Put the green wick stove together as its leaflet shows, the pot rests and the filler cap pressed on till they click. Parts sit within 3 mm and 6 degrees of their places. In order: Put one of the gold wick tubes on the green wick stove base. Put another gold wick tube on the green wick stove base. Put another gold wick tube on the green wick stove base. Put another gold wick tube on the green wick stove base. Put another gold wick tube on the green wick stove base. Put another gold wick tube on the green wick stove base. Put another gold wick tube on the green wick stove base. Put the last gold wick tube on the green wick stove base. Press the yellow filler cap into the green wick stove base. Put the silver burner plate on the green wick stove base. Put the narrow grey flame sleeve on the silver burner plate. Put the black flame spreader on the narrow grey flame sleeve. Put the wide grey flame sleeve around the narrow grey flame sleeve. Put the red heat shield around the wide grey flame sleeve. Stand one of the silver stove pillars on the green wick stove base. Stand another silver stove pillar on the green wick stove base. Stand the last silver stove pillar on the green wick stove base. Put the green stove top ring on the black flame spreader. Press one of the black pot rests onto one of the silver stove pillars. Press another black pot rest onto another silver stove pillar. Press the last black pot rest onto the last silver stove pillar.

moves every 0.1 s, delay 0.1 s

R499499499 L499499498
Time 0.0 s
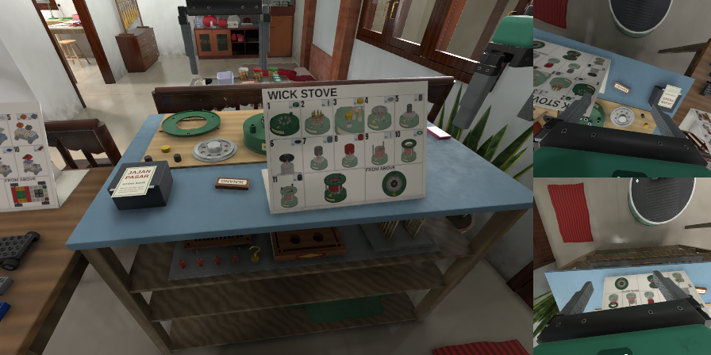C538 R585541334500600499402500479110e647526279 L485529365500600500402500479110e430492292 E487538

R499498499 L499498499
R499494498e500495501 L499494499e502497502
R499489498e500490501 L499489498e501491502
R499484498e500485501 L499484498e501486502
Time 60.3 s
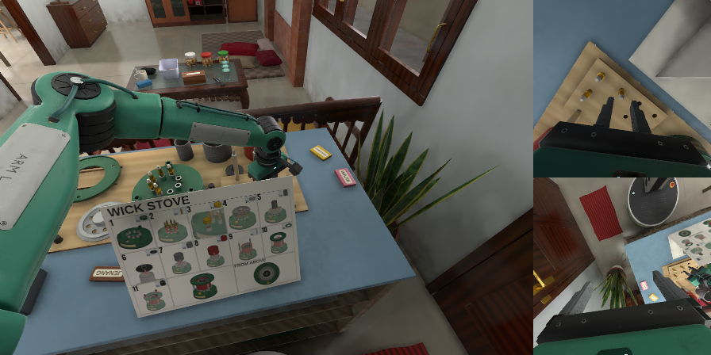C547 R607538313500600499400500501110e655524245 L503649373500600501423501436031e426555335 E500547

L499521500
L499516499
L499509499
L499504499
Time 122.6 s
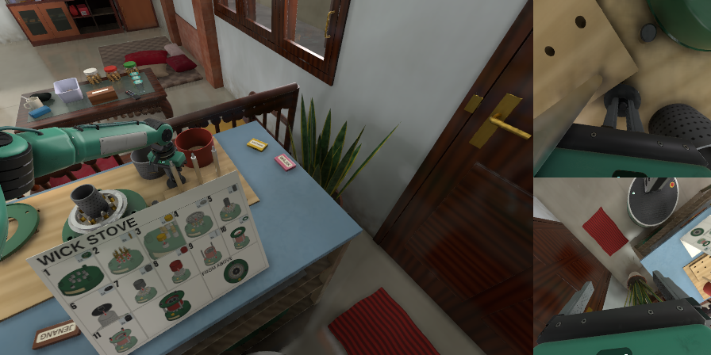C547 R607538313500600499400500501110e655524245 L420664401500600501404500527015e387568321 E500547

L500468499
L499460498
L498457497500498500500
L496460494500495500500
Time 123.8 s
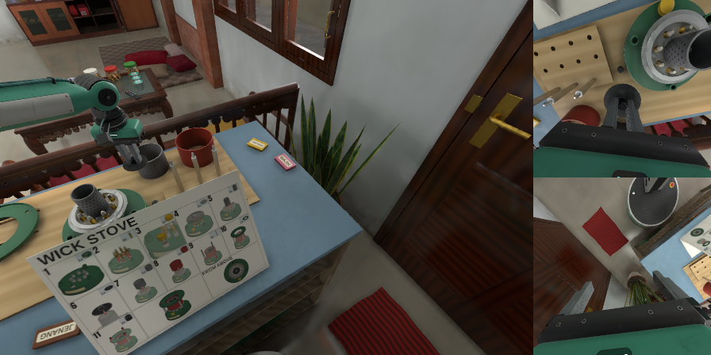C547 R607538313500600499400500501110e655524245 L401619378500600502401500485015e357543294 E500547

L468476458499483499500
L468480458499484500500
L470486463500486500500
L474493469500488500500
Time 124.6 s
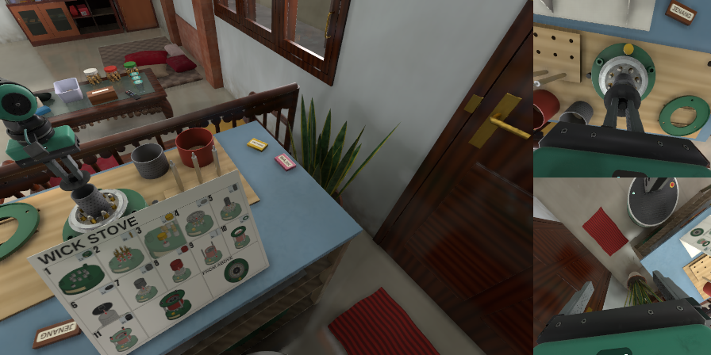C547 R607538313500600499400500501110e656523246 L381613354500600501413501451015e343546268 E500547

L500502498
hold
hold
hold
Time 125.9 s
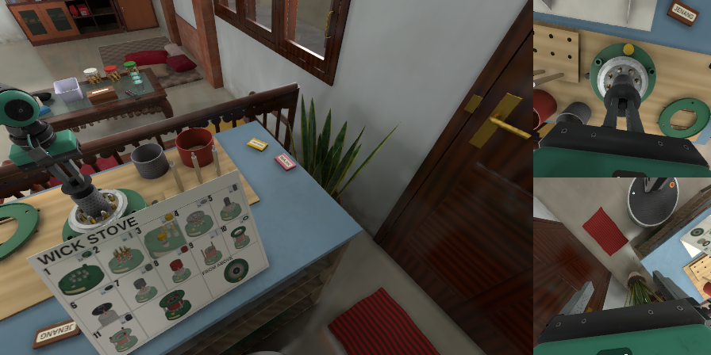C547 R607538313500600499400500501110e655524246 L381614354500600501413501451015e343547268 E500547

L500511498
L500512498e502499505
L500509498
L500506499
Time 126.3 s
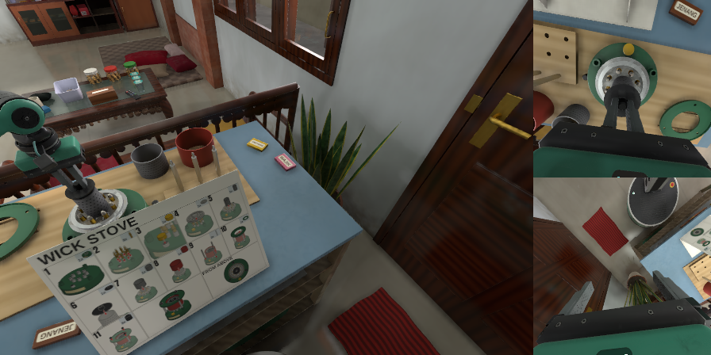C547 R607538313500600499400500501110e656524246 L381619354500600501413501451015e344547269 E500547

L500505498
L500503499
hold
hold
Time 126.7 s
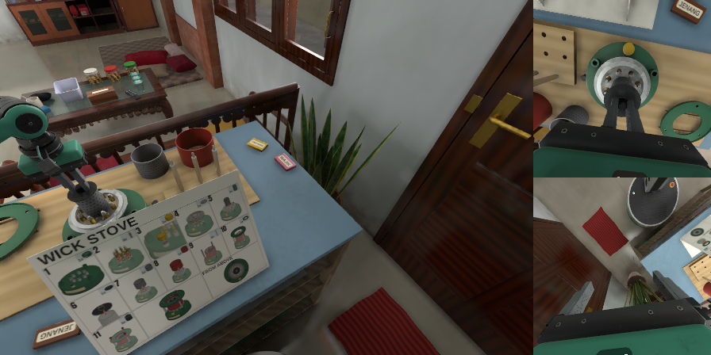C547 R607538313500600499400500501110e655524246 L381621354500600501413501451015e343547269 E500547

L501499499500500500511
hold
hold
hold
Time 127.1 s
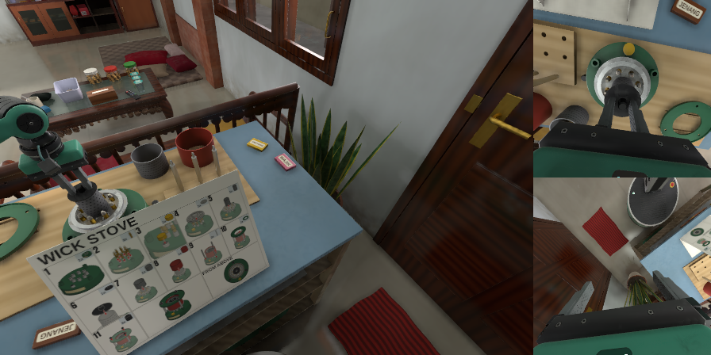C547 R607538313500600499400500501110e655524246 L381620354500600501413501451026e344547269 E500547

hold
L500496499
L500491499
L500486499
L500483500
L501482506500497500500
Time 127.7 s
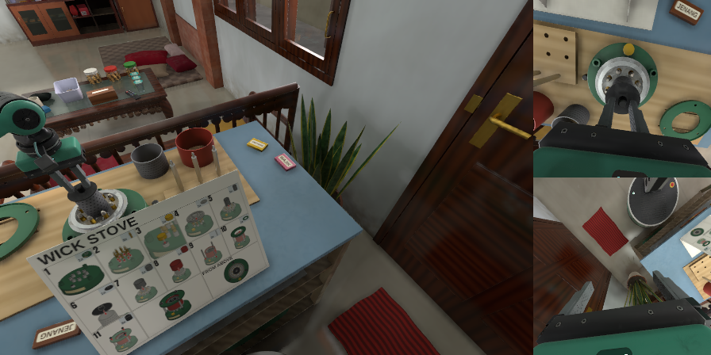C547 R607538313500600499400500501110e655524246 L381616354500600501413501451026e343547269 E500547

L501484513500495500500
L502492526500493500500
L503503537500491500500e517490536
L505513544500489500500e522492543
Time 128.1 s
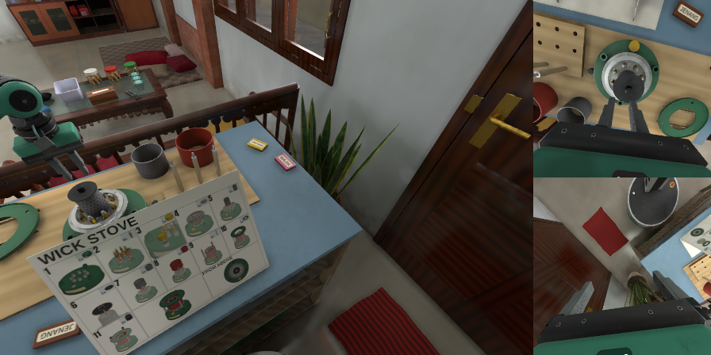C547 R607538313500600499400500501110e655524246 L382613365500600501418501442026e348543279 E500547

L504518547501488501500e525498545
L504523546501487501500e528505547
L504525545501487500500e530510546
L504528545501488500500e533515545
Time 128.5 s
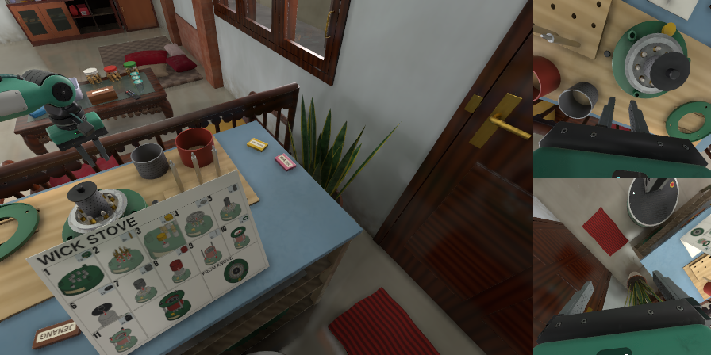C547 R607538313500600499400500501110e655524245 L384622385500600501431500428026e359544297 E500547

L503529543501488500500e534519541
L503529539501489500500e535523539
L503527534501490500500e534523532
L502523524501492500500
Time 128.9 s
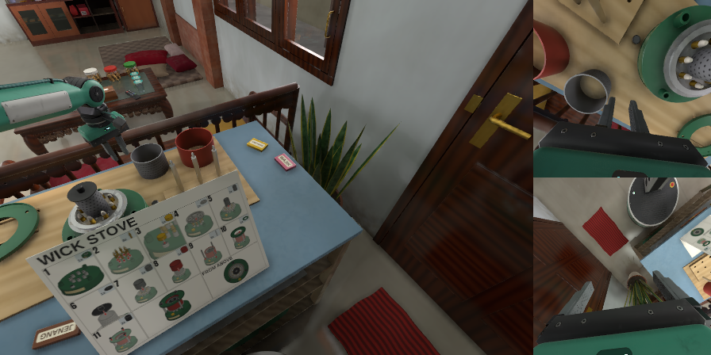C547 R607538313500600499400500501110e655524245 L386633400500600500442500419026e374553313 E500547

L501518515501494501500
L499512507501496501500
L499506502501498500500
L499502499
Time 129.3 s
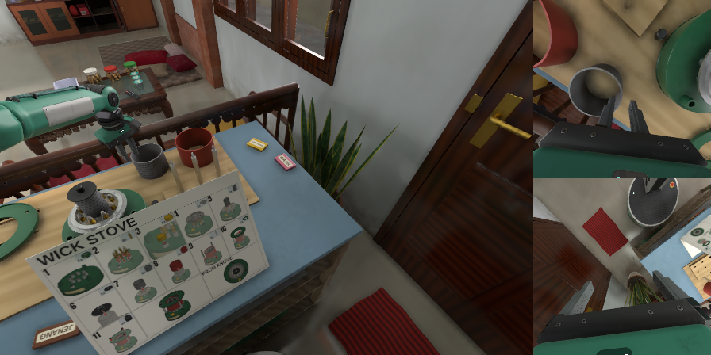C547 R607538313500600499400500501110e655524245 L386640407500600501449501414026e379558317 E500547

hold
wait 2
L500499499
L500503499
L500509500
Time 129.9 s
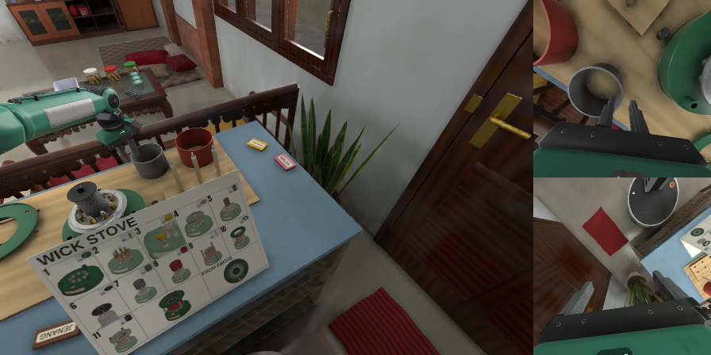C547 R607538313500600499400500501110e655524245 L386641407500600501449501414026e379558317 E500547

L499515500
L500518499
L500516498
L500510498
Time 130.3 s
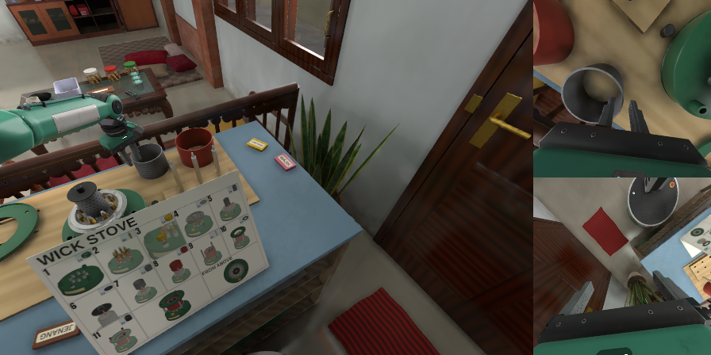C547 R607538313500600499400500501110e655524245 L386649407500600501449501414026e381563318 E500547

L500505499
L500501499
hold
L499499499500500500474
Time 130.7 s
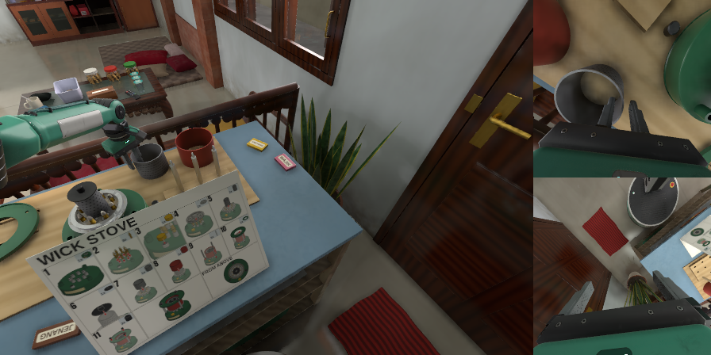C547 R607538313500600499400500501110e655524245 L386650407500600501449501414026e381564318 E500547

hold
hold
hold
L500498498
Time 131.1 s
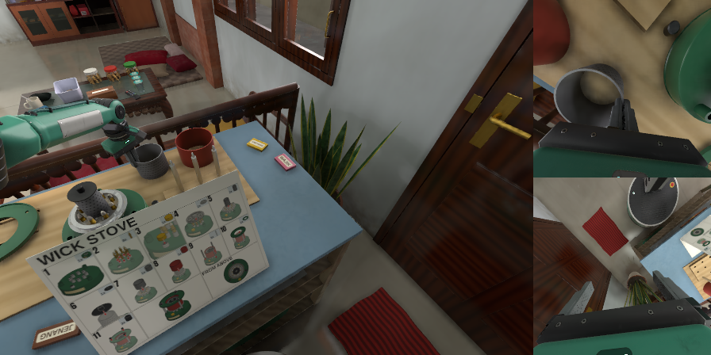C547 R607538313500600499400500501110e655524245 L386650407500600501449501414003e382564318 E500547

L500491498
L500481498501502500500e498487500
L499469495501504500500
L498459491500506500500
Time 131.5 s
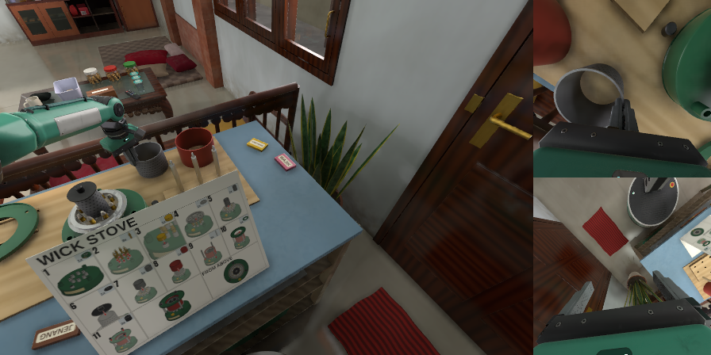C547 R607538313500600499400500501110e655524245 L386643406500600502446501416003e379558317 E500547

L497452485500507500500
L495450479500508500500
L493451472500509499500e475472475
L492453468500509499500
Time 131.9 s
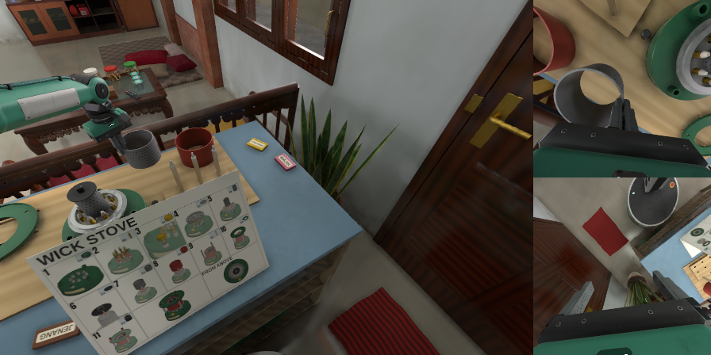C547 R607538313500600499400500501110e655524245 L384626400499600502438501422003e368547307 E500547

L491456464500508500500
L490459462500508500500
L490462459499509499500
L489464457499509499500e477490462
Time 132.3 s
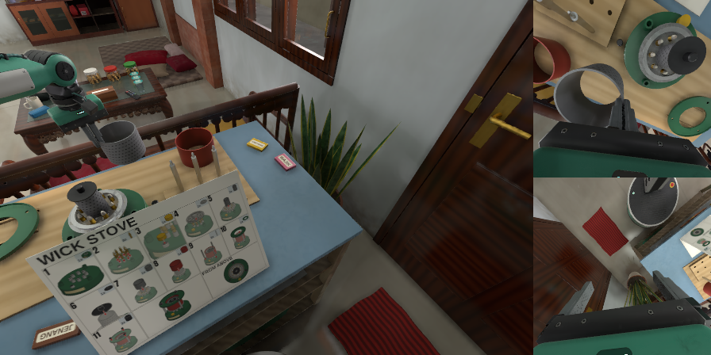C547 R607538313500600499400500501110e655524245 L380608385499600502428501430003e356540291 E500547

L489467455500508500500e478493461
L489469453500508500500e478499458
L488473451499509500500e479507457
L487478451499509500500e482509459
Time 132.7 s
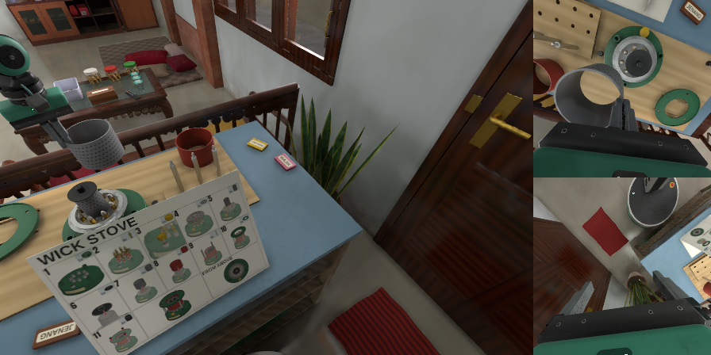C547 R607538313500600499400500501110e655524246 L375593363499600502419501442003e346539273 E500547

L488488455499507500500
L491497462500506499500
L494507475500505499500
L497513487499503500500
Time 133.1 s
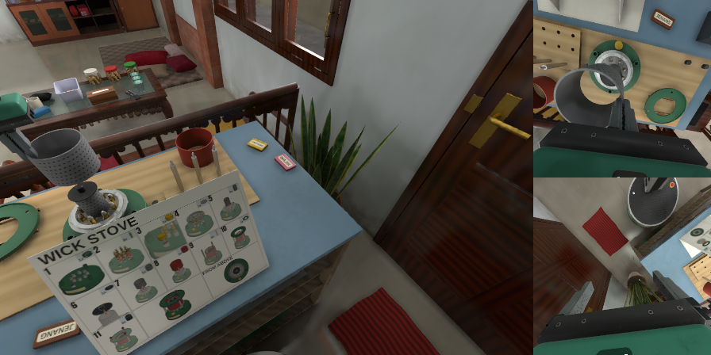C547 R607538313500600499400500501110e656524246 L370591349500600502414501449003e341546259 E500547

L499512495
L500507498
hold
L501499498
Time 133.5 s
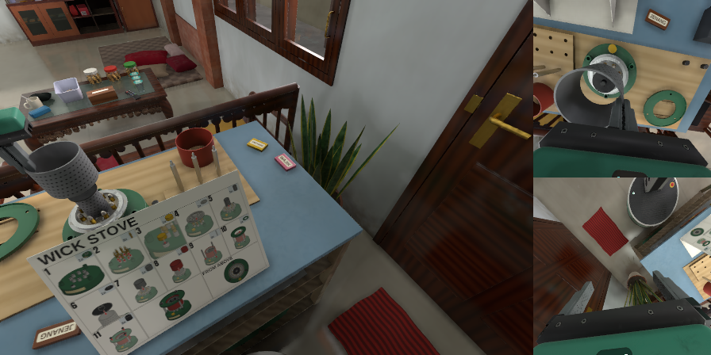C547 R607538313500600499400500501110e655524246 L370596346499600501413500451003e340547258 E500547

L501498498501500499500
hold
L500500499
L501507500
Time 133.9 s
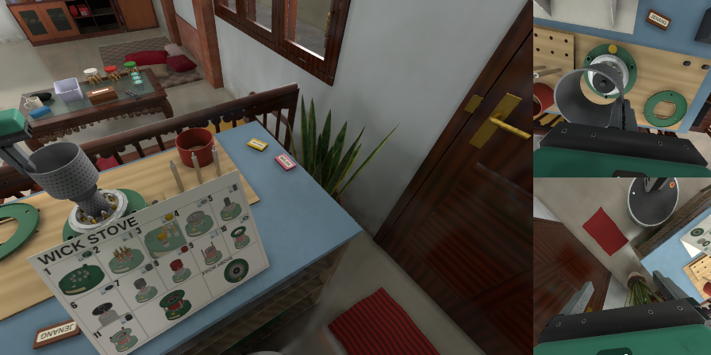C547 R607538313500600499400500501110e656524246 L370596346500600501413501451003e340547257 E500547

L501515499
L501524499
L500531499
L500535498
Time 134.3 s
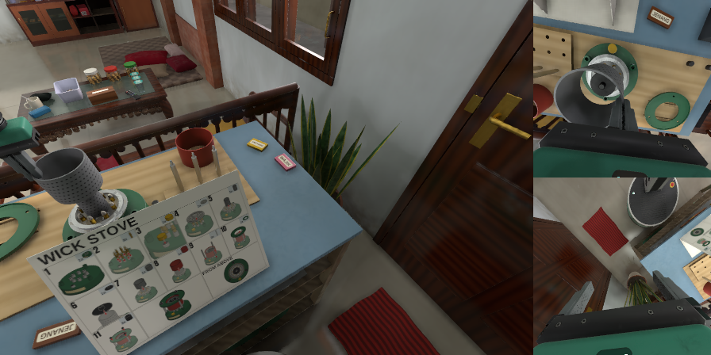C547 R607538313500600499400500501110e655524246 L370604347500600501413501451003e340549258 E500547

L500534498
L501529499
L501523499
L500514499
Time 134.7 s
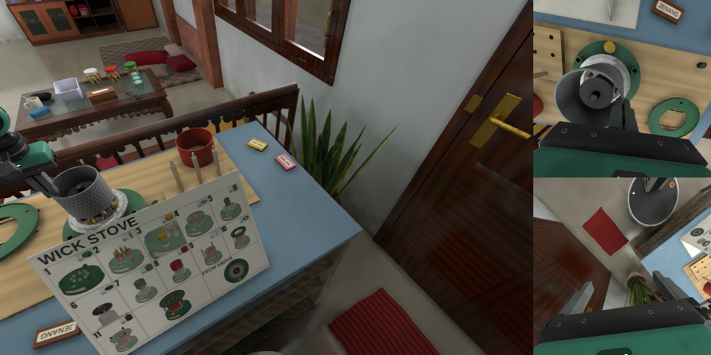C547 R607538313500600499400500501110e656524246 L370620347500600501413501451003e340551258 E500547

L500507499
hold
hold
hold
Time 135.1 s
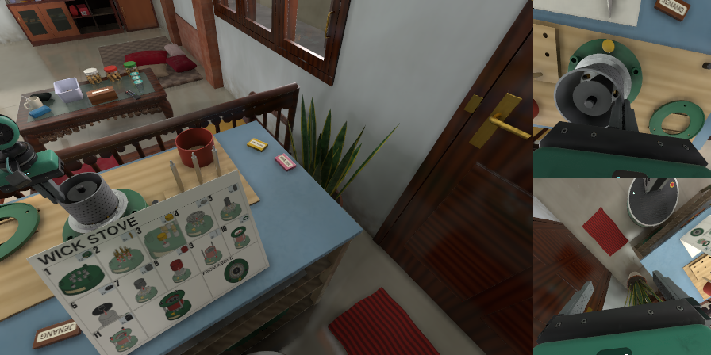C547 R607538313500600499400500501110e656524246 L370622347500600501413501451003e340552259 E500547

L501500499
L501502500
L500504500
L500504499
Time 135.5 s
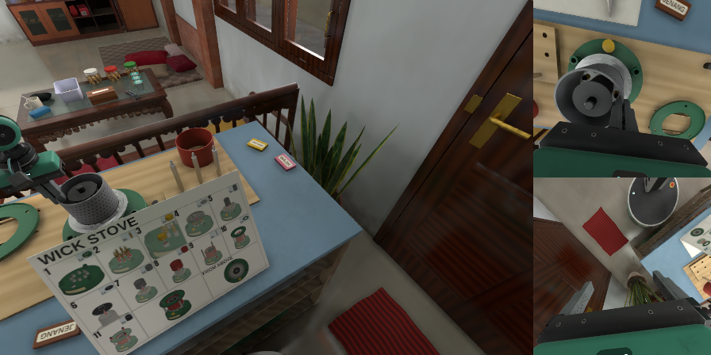C547 R607538313500600499400500501110e656524246 L370623347500600501413501451003e340552259 E500547

L500504498
L501503498
L501501499
hold
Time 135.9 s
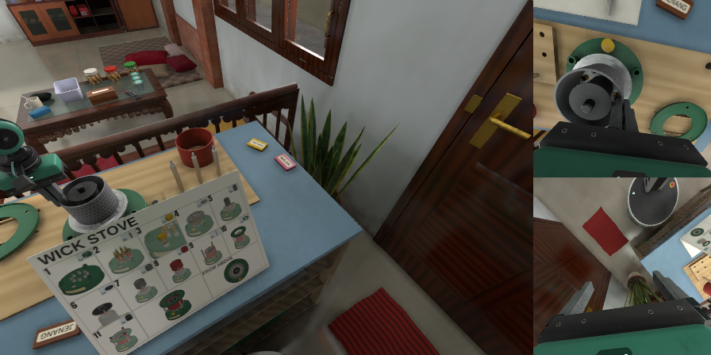C547 R607538313500600499400500501110e656524246 L370625347500600501413501451003e340552259 E500547

hold
L500499499
L500500499500501501510
hold
L500499499500500500500
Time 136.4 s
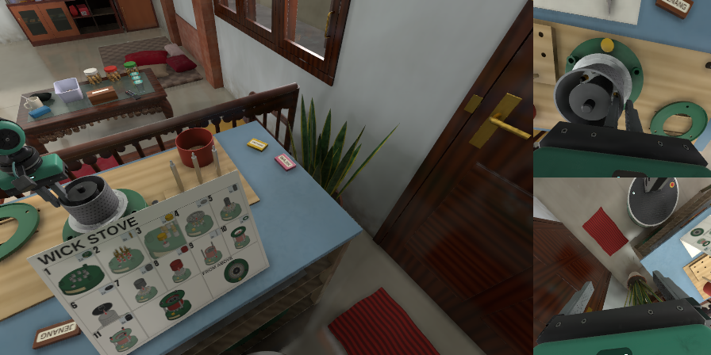C547 R607538313500600499400500501110e655524246 L370625347499600501412500452013e340552260 E500547

L500499499
L500498499
L500495499
L500491499
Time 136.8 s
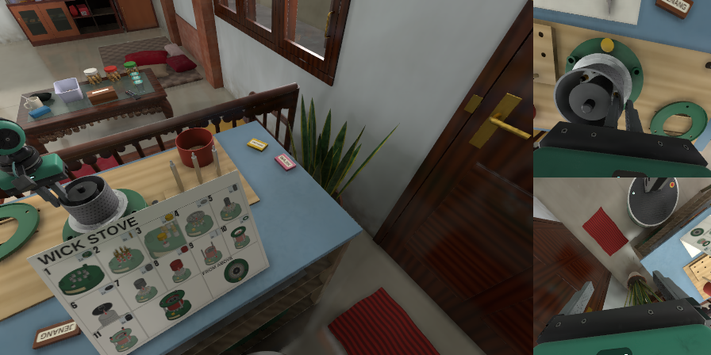C547 R607538313500600499400500501110e656524246 L370624347500600501413500451013e340552260 E500547

L501485498
L502480499500499500500
L505473504500495500500
L510469511500491500500
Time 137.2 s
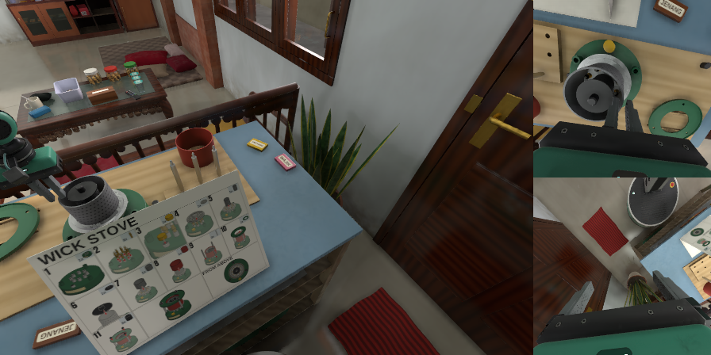C547 R607538313500600499400500501110e656524246 L371616348500600501414500449013e340551259 E500547

L519475522500488500500
L527485532500487500513e514482539
L533496538500486500500e519482547
L535503540501485500500e522486548
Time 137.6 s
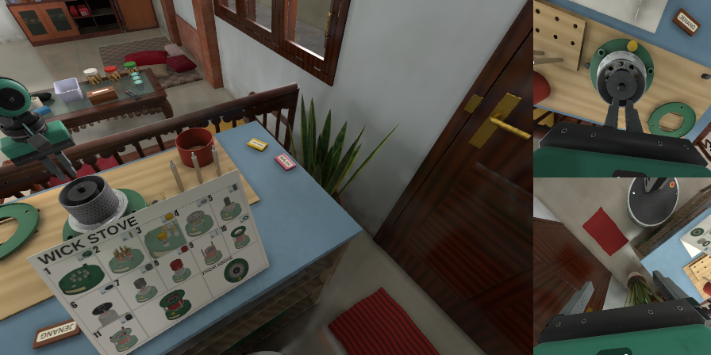C547 R607538314500600499400500501110e655523246 L382609360500600501426500433026e346544274 E500547

L535510540501485500500
L535513539501485499500
L534515539501484499500
L534517539501484500500
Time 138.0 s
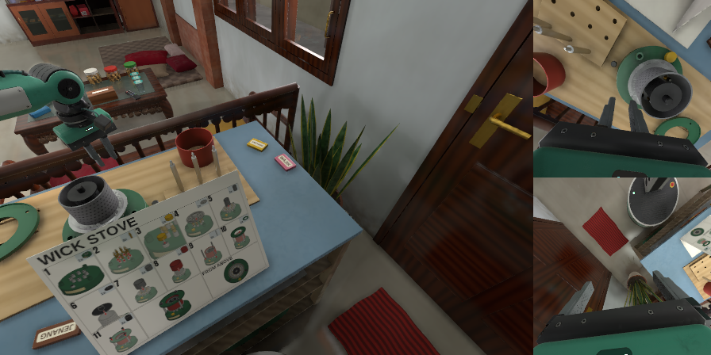C547 R607538313500600499400500501110e655524246 L399616380500600501446501416026e357543294 E500547

L533519539501485500500e536503544
L533520538501485500500
L533520538501485500500
L532522537501485500500
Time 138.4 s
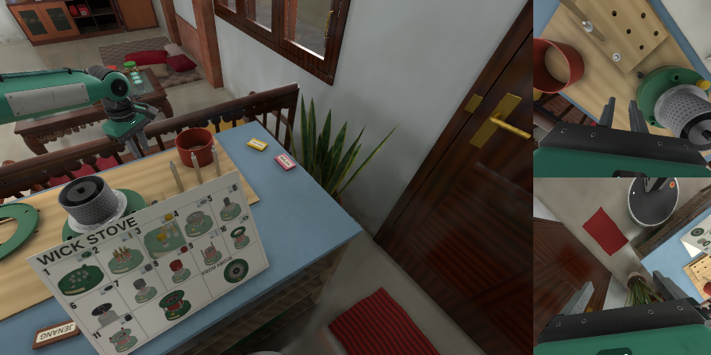C547 R607538313500600499400500501110e655524245 L412624394499600501464501407026e373545312 E500547

L531523537501484499500
L531523537501484500500e549520533
L529522535501486500500e551521530
L527520531501487500500e549523524
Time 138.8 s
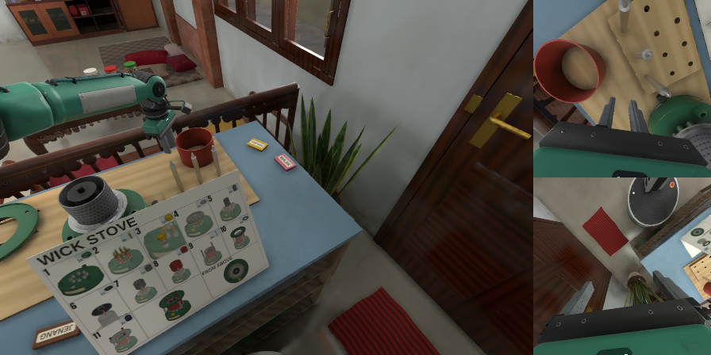C547 R607538313500600499400500501110e655524245 L426634410500600501486501401026e394554325 E500547

L520516524501489500500e543523519
L513511517501493500500e535518514
L506507510501496500500
L503503504501498500500
